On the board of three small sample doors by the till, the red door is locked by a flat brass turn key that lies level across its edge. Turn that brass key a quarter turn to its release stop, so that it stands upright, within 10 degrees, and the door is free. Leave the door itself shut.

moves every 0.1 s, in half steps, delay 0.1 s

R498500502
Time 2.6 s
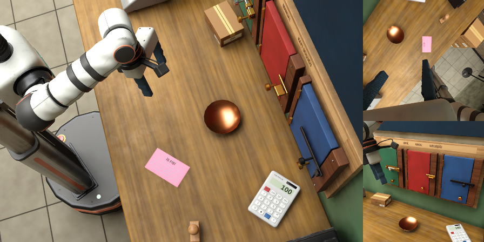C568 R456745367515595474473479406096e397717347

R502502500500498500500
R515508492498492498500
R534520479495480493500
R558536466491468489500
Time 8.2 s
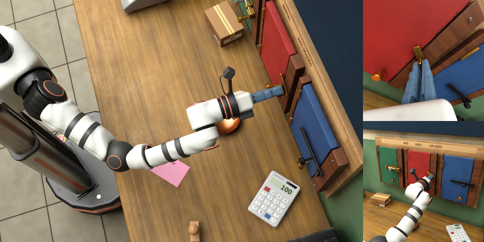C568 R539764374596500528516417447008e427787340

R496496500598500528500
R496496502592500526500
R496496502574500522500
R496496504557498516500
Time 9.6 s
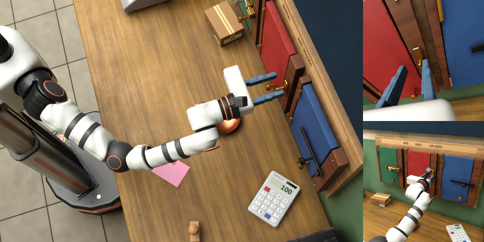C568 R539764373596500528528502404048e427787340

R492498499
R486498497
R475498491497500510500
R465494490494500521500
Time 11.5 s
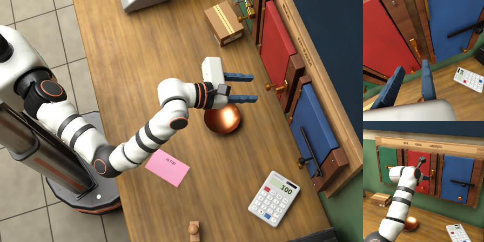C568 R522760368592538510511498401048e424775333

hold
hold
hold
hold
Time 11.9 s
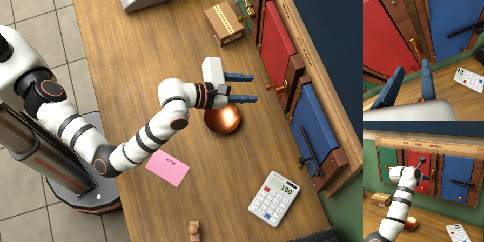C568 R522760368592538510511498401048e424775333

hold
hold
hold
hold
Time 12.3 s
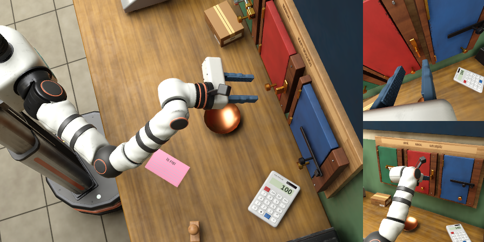C568 R522760368592538510511498401048e424775333

done
